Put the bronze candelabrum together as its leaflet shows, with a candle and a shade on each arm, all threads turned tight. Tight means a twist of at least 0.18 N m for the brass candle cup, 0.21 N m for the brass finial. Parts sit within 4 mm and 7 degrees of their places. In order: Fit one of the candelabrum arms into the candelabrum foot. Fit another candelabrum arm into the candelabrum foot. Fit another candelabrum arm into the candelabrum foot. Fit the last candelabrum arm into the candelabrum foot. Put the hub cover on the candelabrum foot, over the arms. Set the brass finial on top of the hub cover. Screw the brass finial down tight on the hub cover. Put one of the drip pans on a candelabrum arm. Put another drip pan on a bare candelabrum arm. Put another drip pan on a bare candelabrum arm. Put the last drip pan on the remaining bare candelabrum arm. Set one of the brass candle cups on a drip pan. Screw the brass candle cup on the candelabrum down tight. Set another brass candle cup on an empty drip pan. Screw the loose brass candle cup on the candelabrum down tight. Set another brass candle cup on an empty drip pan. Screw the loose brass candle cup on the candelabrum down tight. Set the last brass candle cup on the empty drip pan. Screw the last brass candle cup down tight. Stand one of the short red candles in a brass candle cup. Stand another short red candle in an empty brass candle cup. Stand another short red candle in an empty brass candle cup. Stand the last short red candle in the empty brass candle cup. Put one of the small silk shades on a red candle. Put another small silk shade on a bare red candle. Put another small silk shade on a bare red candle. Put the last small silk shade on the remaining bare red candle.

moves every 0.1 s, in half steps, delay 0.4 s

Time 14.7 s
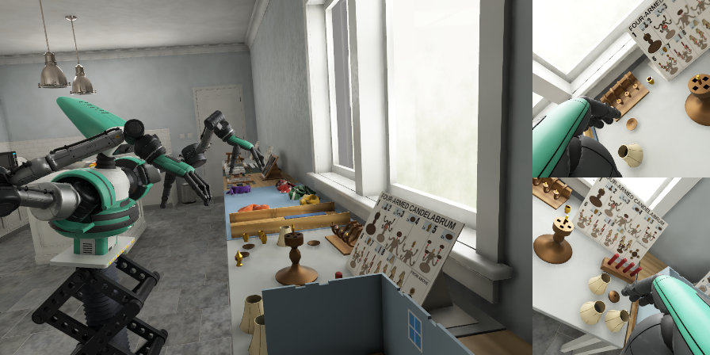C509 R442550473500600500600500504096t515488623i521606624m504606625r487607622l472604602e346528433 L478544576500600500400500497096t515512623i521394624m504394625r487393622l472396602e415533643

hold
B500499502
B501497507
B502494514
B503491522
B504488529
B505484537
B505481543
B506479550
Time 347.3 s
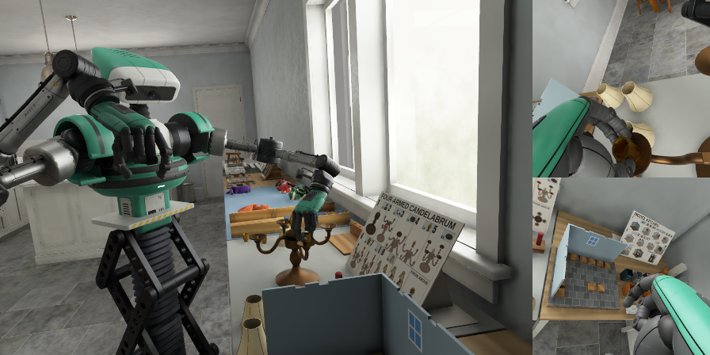C509 R443520402500600500593500462040t515509617i515585618m506543574r490540566l478539559e354524412 L523587495500600500574500568021t514470624i524434625m506435625r490460563l479461556e501529580

L499498498500588500500t501482494i498511497m500508497r500499497l500499498
L498498501502588499500t498479492i498513496m500508496l500499498
L499498503502588499500t495476491i498515495m500509496
L501498504502564499500t494474490i498517495m500509496r499499499l500499499
L501498504502532499500t497478492i499515496
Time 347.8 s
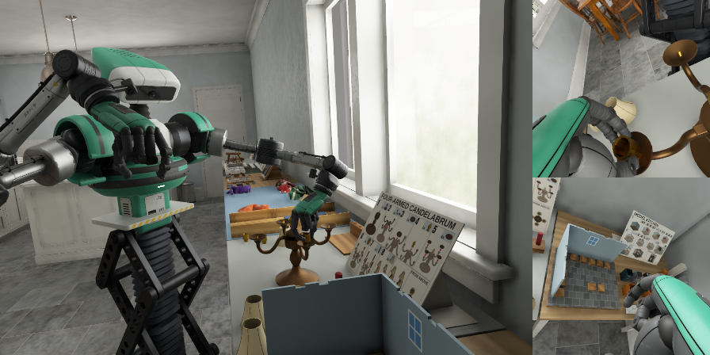C509 R443520402500600500593500462040t515509617i515585618m506543574r490540566l478539559e354524412 L523587495500600499597500524020t521470624i523433625m506437624r490460559l479460553e500529563

L502498506502506499500t496490497i500507498m501503498r500499500e502490496
L502498506500496500500t499501500i501500500m500499500r501501500l500501500
L502498506500494500500t498501500i500499500m500498500
Lt499502500i500499500m500498500
Lt499502500i499498500m501498500
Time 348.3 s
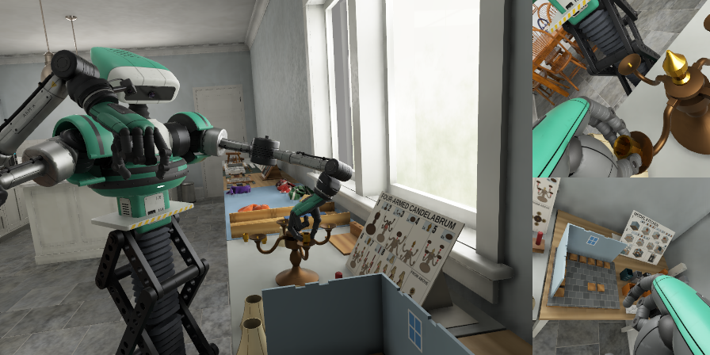C509 R443520402500600500593500462040t515509617i515585618m506543574r490540566l478539559e354524412 L523587494500600500598500480019t524469623i523433625m505438624r490458557l478459551e497526550

Lt500504500i500496500m501497500
Lt496506500m501495500r500501502l501501502
Lt495505501i501499500m501494501r499500505l501501505
L500500500500494500500t495504501m501496501r499500505
L497500499500486500500t496502501r500501503
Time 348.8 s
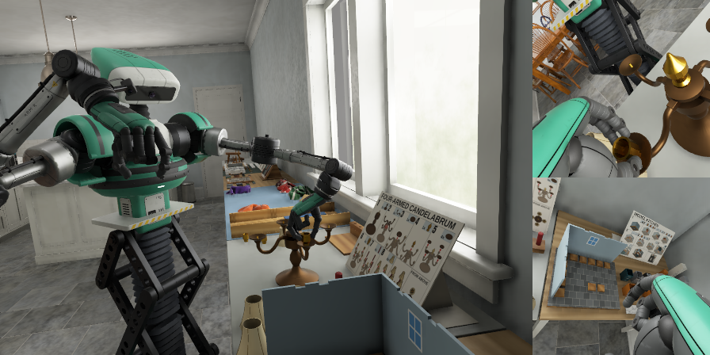C509 R443520402500600500593500462040t515509617i515585618m506543574r490540566l478539559e354524412 L523587495500600500598500482027t522473624i523429625m505433624r491460557l478460551e498526551

L497500499500462500500r500500502l500500502
L498500501500432500500r500500502
L499500503500412500500r500500502l500500502
L502498503498406501500t499498500i500501500m500501500r500500503l500500502e514510605
L501498502498408501500t500492500i500507500m500507500l500500502
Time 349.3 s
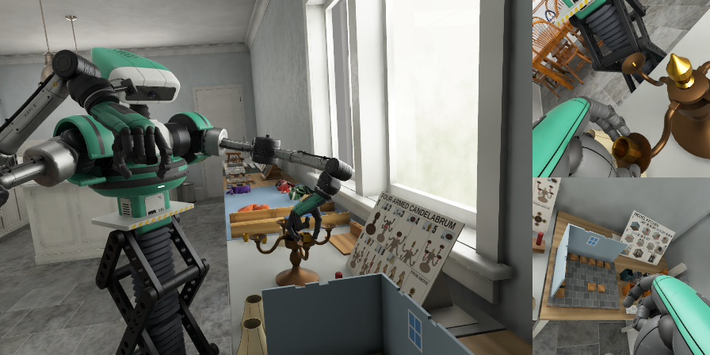C509 R443520402500600500593500462040t515509617i515585618m506543574r490540566l478539559e354524412 L523587495500600500600500495036t516479625i524428625m506427625r490461563l479461556e499527554

L498498501498414501500t500488500i500512500m500512500
L497498499497434499500t500494500i500505500m500511500
L498500501497460499500t500498499m500501499
L500500500498482501500t503485495i498506498m499505497r500499498l500500499
Lt505477493i498510497m499508496r500500497l501500497
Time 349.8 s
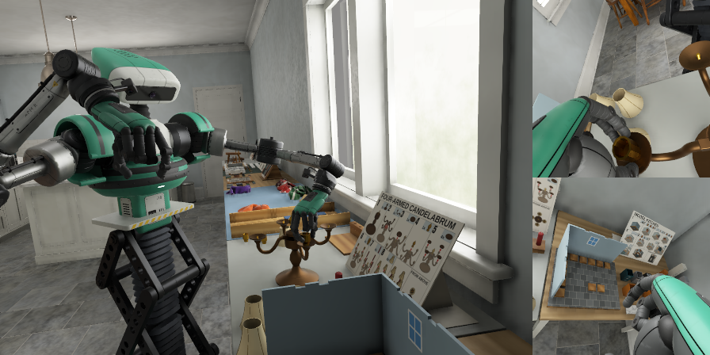C509 R443520402500600500593500462040t515509617i515585618m506543574r490540566l478539559e354524412 L523587495500600501575499567023t515472625i524434626m506434626r490460566l478461559e501529579

Lt505477493i498511497m499510496r500500497
Lt506474491i498513496m500512495r500500497l501499497
L500498500499524498500t506471489i498515495m500513494r500500497
L502500499502558499500t507469488i498516495m500514494r500500497l500500498
L502500499502582499500t506471488r500500497l500500498e504492411
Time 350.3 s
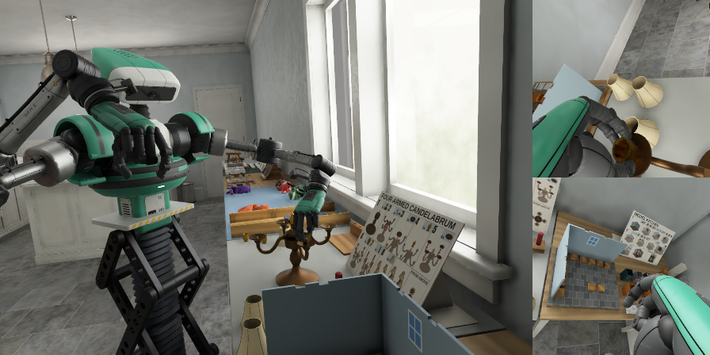C509 R443520402500600500593500462040t515509617i515585618m506543574r490540566l478539559e354524412 L523587495499600500561500579021t513471624i524435626m506435625r490460563l479461557e501530585

L500500500500588500500t502478492i497513496m499509496l500500498
L499500503500588500500t498476491i497515495m500509496r500499497l500499498
L498498504502588499500t494474490i497517494l500499498
L499498506502564499500t491473489i498520493m501509496
L500498507502532499500t495475491i499518494m500507497r499499499
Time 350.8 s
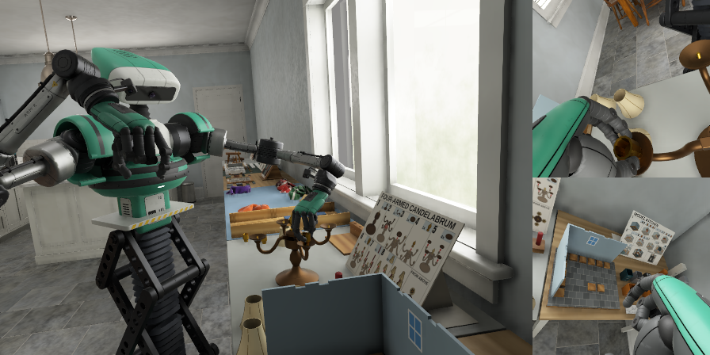C509 R443521402500600500593500462040t515509617i515585618m506543574r490540566l478539559e354524412 L524587495500600499592500540019t522470624i524434626m506438624r491460559l479460554e501529569

L501498509502508499500t495489497i500508498m500503499
L501498509502496499500t498500500i500499500m500499500r500500501l500500501
L501498509502494499500t498501500m501498500
Lt498502500i500499500m501497500
Lt499502500i500498500m501497500
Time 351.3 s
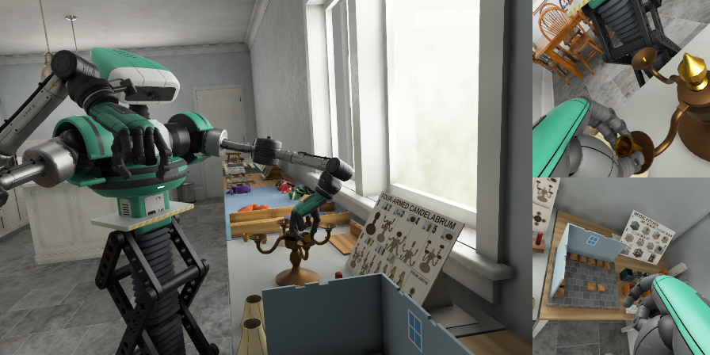C509 R443521402500600500593500462040t515509617i515585618m506543574r490540566l478539559e354524412 L523587494500600499600500498017t528469624i523433626m504440624r490459557l478459552e499528555

Lt499504500i500496500m500496500
Lt495507501m501493500r500500502l501501502
Lt492506500m501492500r500500504l501502503
Lt492504500i500500499r500501503l500501502
Lt495502500m500499500r500500502l500500502
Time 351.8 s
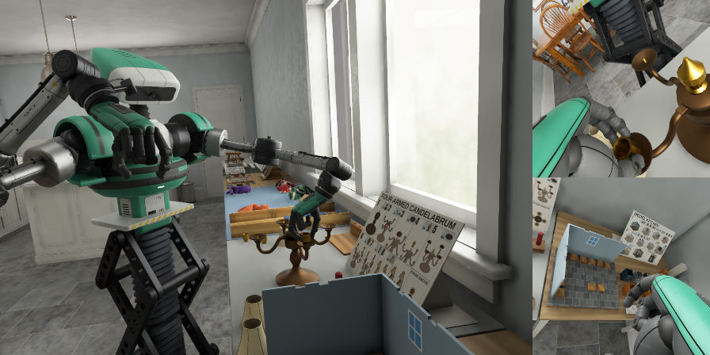C509 R443520402500600500593500462040t515509617i515585618m506543574r490540566l478539559e354524412 L523587495500600500600500500026t526472624i523429626m505434625r490459558l478459553e499528556

L499500498500494500500t497501500r500500502l500500502
L498500497500486500500
L499500498500462500500m500500501r500500502l500500502e509500539
L500500500500432500500t499499500r500500503l500500503
L499500503498414501500t499494500i501506500m501506500
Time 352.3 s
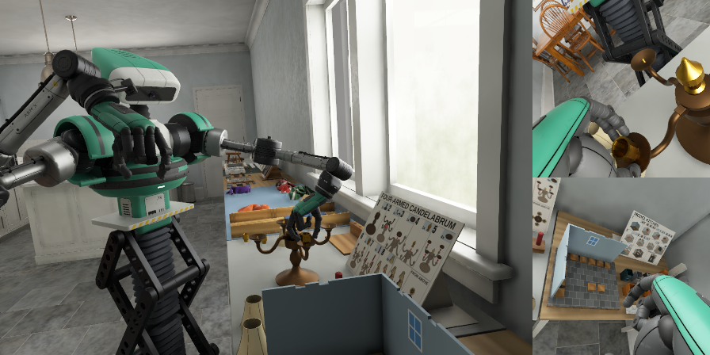C509 R443520402500600500593500462040t515509617i515585618m506543574r490540566l478539559e354524412 L523587495500600500600500502036t517479624i523428625m506427625r491459562l479461556e499528556

L499498503498414501500t499489500i501511500m500511500
L499498503498434501500t500489500i500511500m500511500
L500498500498460501500t501496499i499501499m500501499l501500499e501496545
L499500498499482498500t503485495i498505497m500505496r500500498l501500498
Lt505474490i498510496m499510494r500500497l501500497
